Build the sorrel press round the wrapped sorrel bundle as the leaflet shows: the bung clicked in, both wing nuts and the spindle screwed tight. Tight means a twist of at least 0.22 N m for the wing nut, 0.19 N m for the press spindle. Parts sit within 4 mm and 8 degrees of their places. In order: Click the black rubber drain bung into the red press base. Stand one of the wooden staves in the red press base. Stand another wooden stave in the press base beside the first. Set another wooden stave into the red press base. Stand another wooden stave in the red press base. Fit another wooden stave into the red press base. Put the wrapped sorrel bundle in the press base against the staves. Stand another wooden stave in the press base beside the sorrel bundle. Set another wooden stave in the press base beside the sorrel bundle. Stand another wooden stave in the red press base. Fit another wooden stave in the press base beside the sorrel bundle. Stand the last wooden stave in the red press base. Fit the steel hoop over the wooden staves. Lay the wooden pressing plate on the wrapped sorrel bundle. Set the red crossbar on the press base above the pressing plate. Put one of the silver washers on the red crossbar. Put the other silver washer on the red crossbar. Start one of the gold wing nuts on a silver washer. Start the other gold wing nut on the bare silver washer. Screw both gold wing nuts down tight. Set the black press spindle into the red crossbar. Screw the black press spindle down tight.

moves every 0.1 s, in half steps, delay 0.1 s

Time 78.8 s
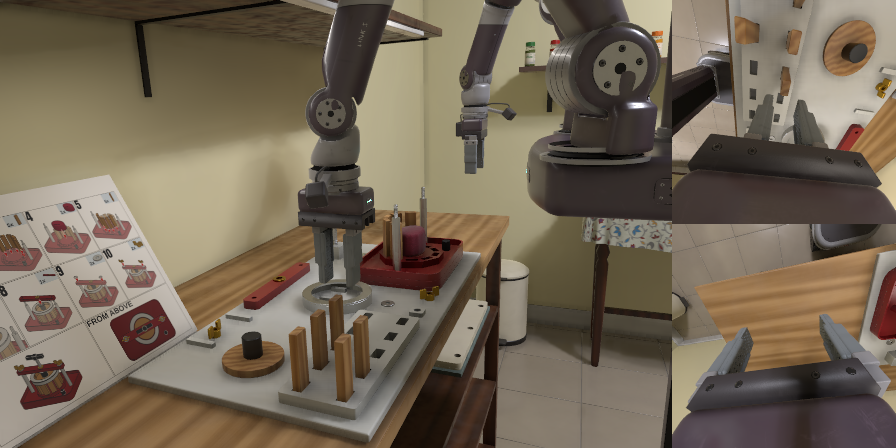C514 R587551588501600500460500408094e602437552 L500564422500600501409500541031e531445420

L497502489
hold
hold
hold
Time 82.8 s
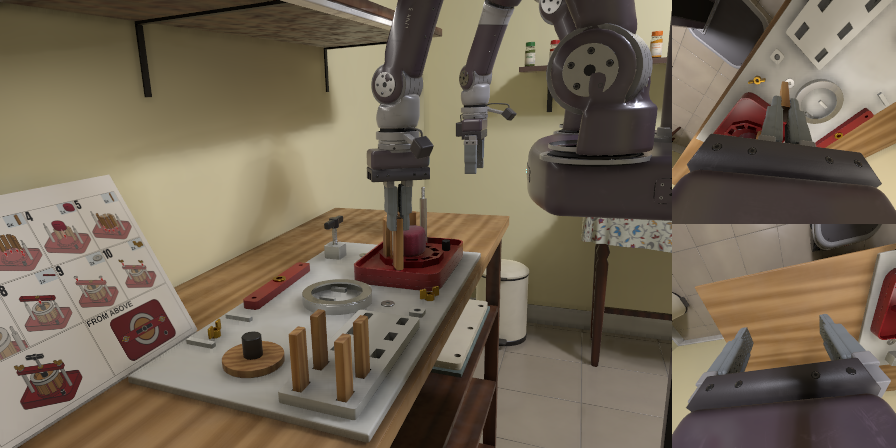C514 R587551589501600500460500408094e602437552 L526555465499600498401499483011e552435446

L549480596503468497500
L547482595503468497500
L542482596504468499500
L540486597503468499500
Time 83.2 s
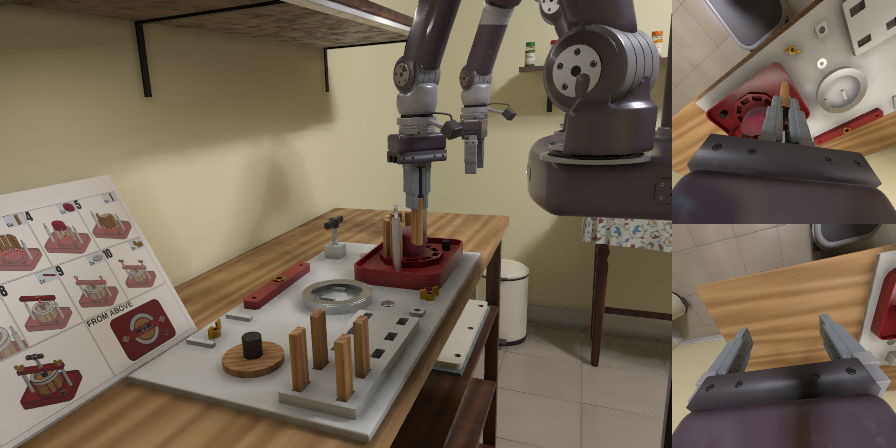C514 R587551589501600500460500408094e602437552 L537551485499600498409498460011e559435455

L537490600503466497500
L530496602503466497500
L522502600503468499500
L512514584503474499500
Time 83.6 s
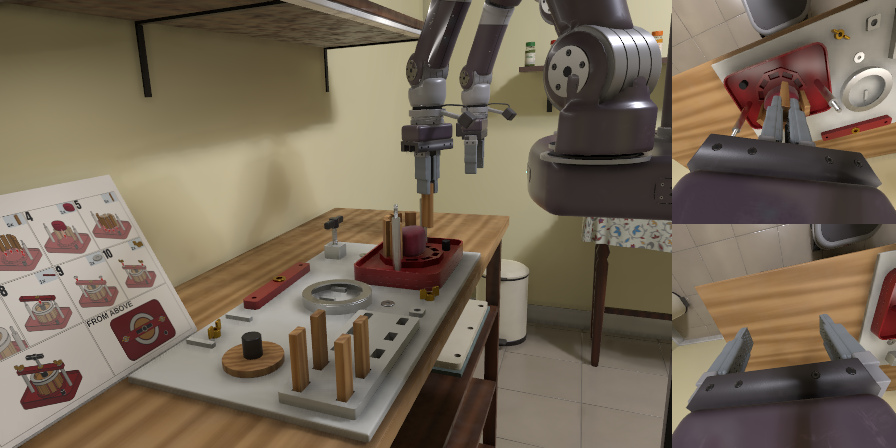C514 R587551589501600500460500408094e602437552 L544549507500600498422499438011e563439466

L506526565504480499500
L501540540504486501500
L501548517
L499546504
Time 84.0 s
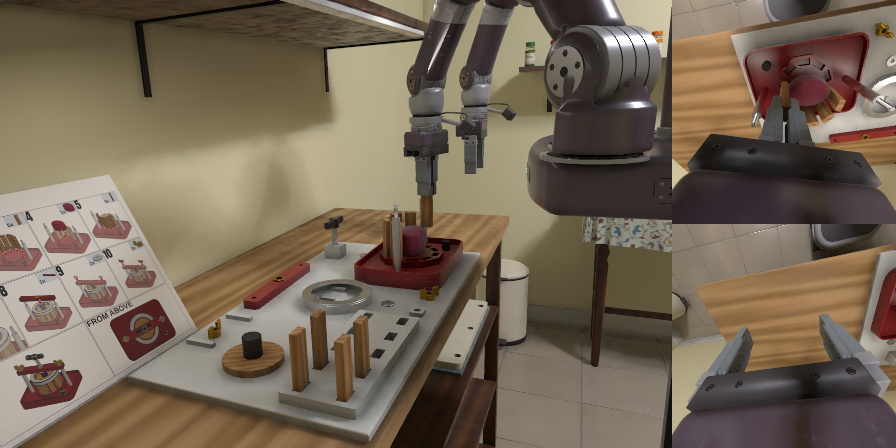C514 R587551589501600500460500408094e602437552 L546556522500600499433499426011e563450477

L498536499
L501520498
L501508496
hold
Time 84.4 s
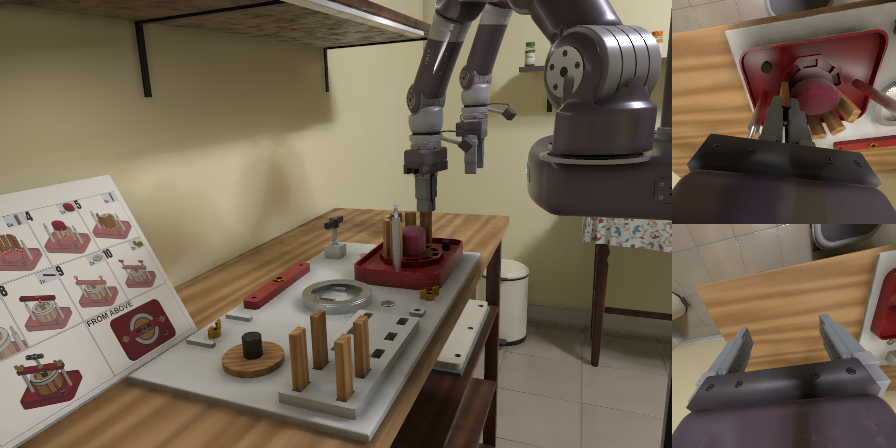C514 R587551589501600500460500408094e602437552 L546562523499600500433499426011e562453479

hold
L501498498
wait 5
L499498496
hold
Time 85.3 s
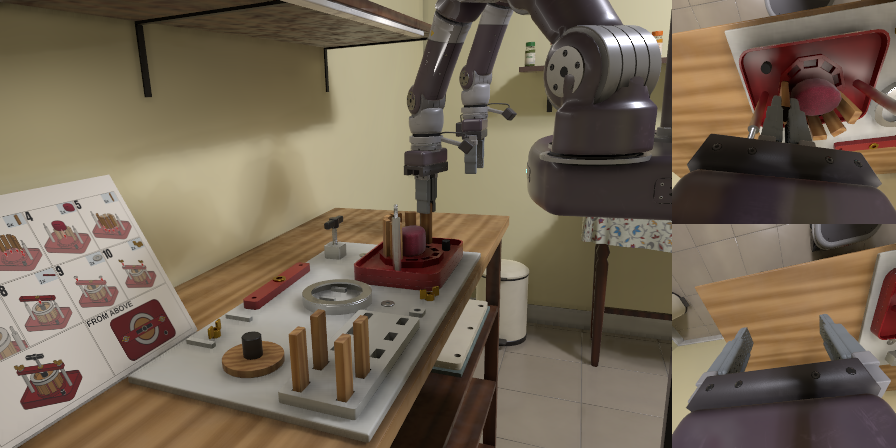C514 R587551589501600499460500408094e602437552 L545563523499600500433499426011e562453479

hold
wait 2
L497500497499498497500
L495504496
L497508495
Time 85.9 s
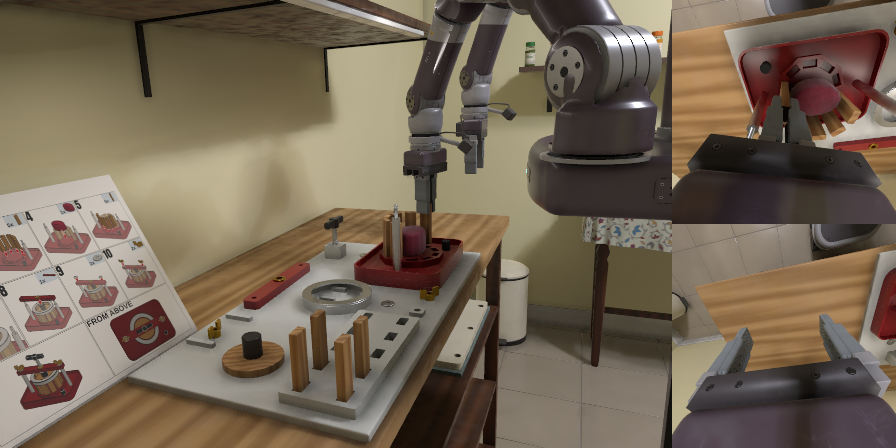C514 R587551589501600499460500408094e602437552 L545563523500600499433499426011e561454479

L501508496
L503508497
L503508499
L501510496
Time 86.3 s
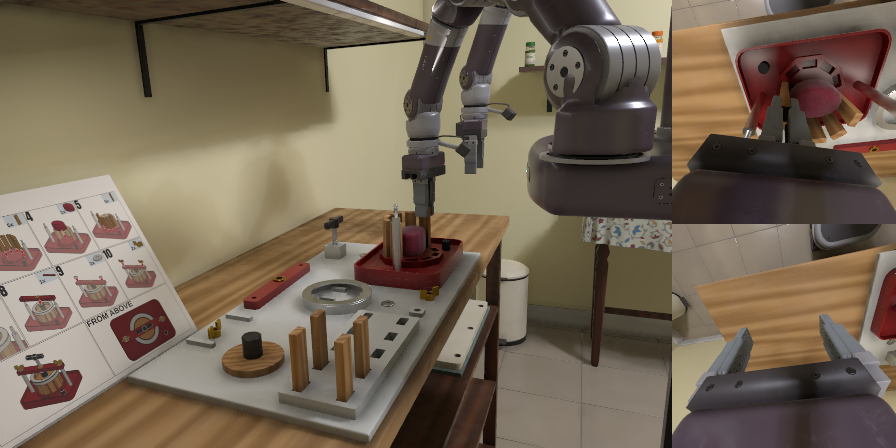C514 R587551589501600499460500408094e602437552 L545565522501600499433500425011e561455480

L501512496
L501510496
L501508496
L501508496
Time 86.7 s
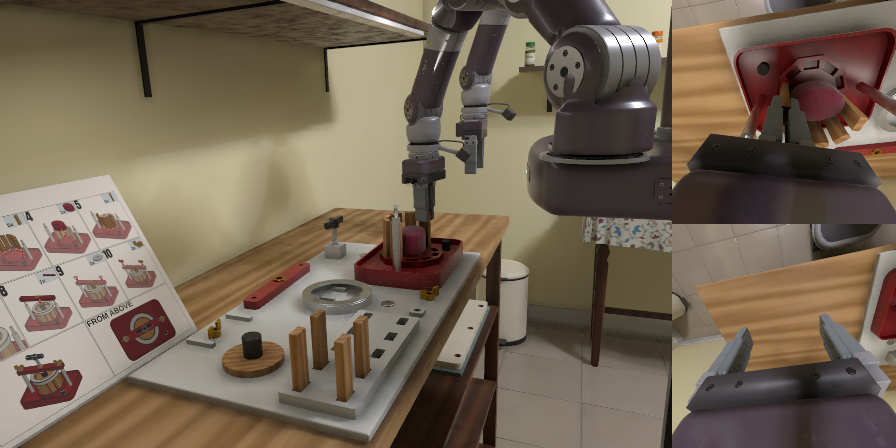C514 R587551589501600499460500408094e602437552 L545567522501600499433500425011e560456481

L501508496
L501512496
L501514496
L501498498500500500500
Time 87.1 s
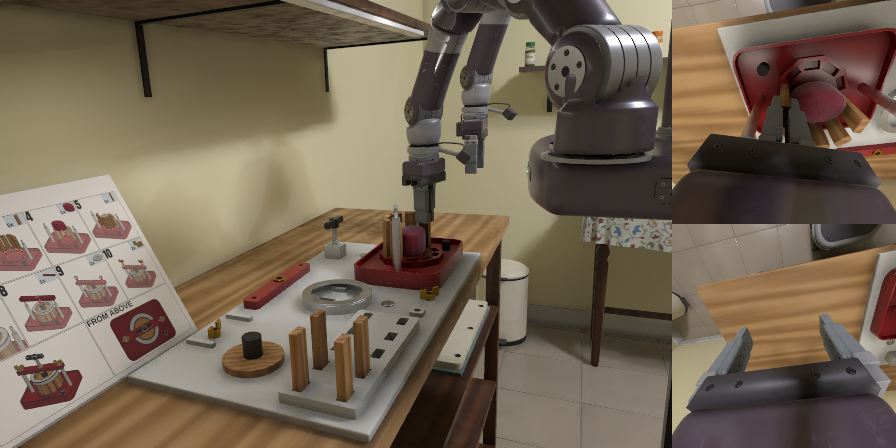C514 R587551588501600500460500408094e602437552 L545568522500600499433500425011e560457481

hold
hold
hold
L501500496
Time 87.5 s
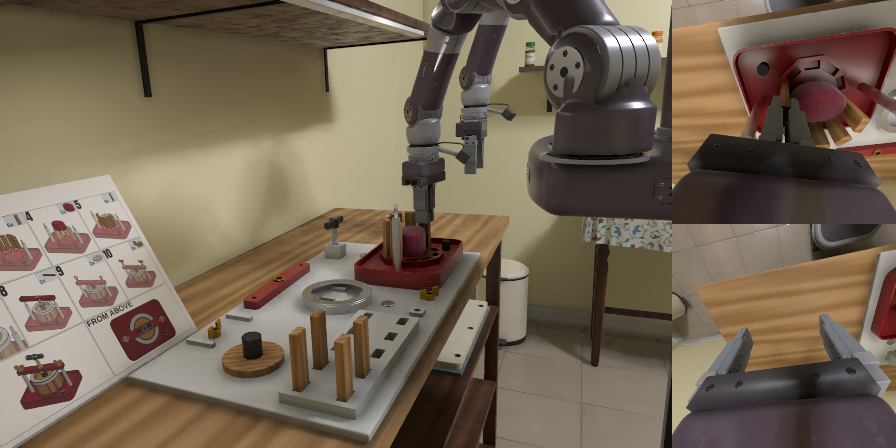C514 R587551589501600499460500408094e602437552 L545568523501600499433499425011e560457481

hold
L501500496500500500511
hold
hold
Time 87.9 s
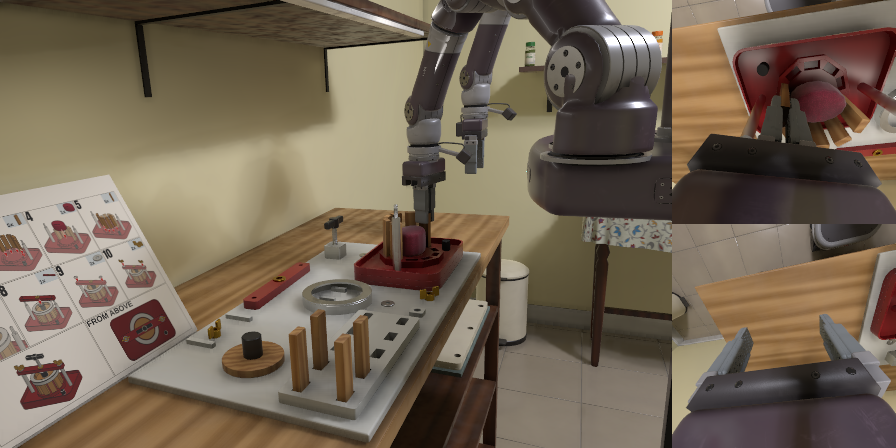C514 R587551589501600499460500408094e602437552 L545568522500600499433500425022e560457481

hold
L501488496
L501468496
L498454493500502500500
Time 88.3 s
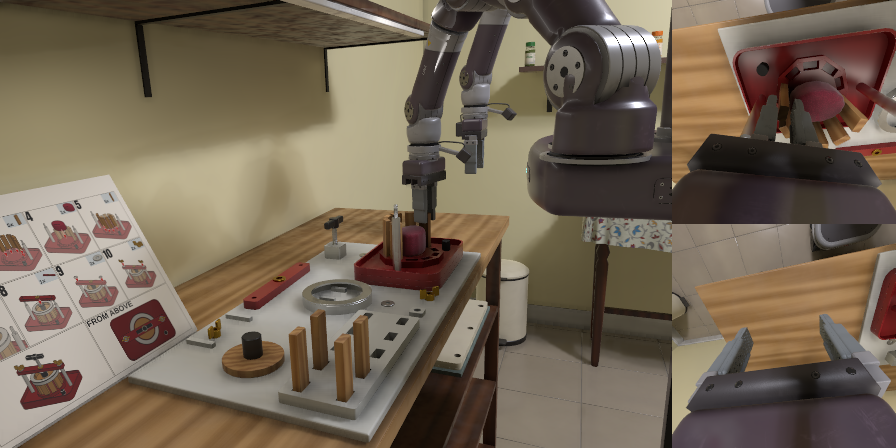C514 R587551589501600499460500408094e602437552 L545565522500600499433500425022e561455480

L493454483500504500500
L486458466500510500500
L476456444498518499500
L468454424498522499500
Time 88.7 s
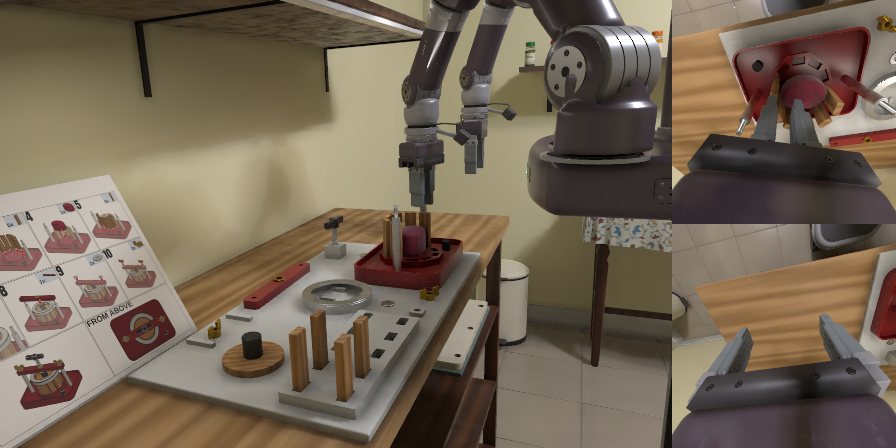C514 R587551589501600499460500408094e602437552 L542557517500600500429500429022e561449475

L463456414499524502500
L459462407499528502503
L458476402497530501500
L459488400497530501500
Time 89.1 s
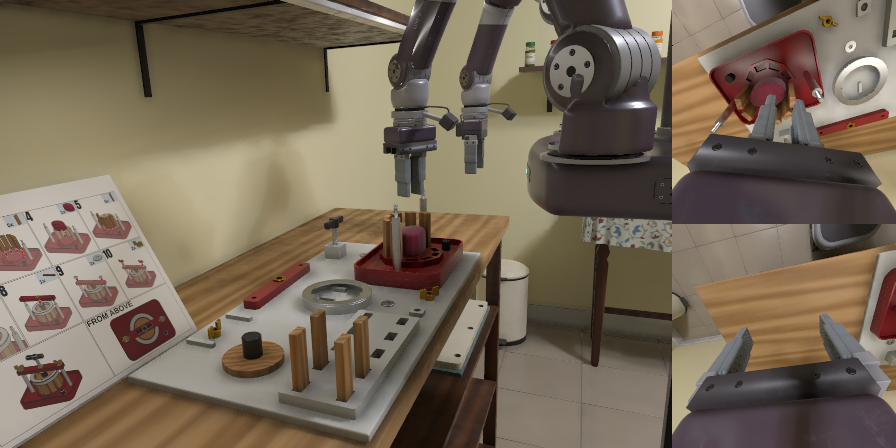C514 R587551589501600499460500408094e602437552 L534548499500600500417500445025e559439462

L457498400497530501500
L458504398497530501503
L460510398497530501500
L462516399497528501500
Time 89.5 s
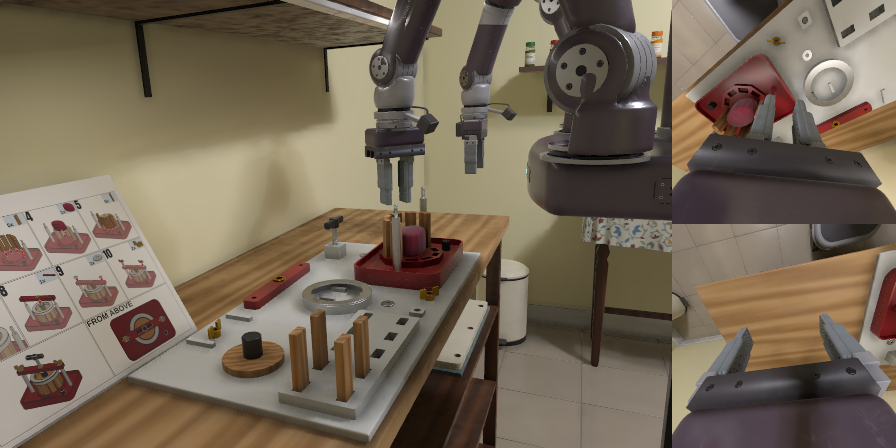C514 R587551589501600499460500408094e602437552 L525548478500600500406500465028e555434450

L462518397497528501500
L464520398497530501504
L466520398497530501500
L469520395497530501500
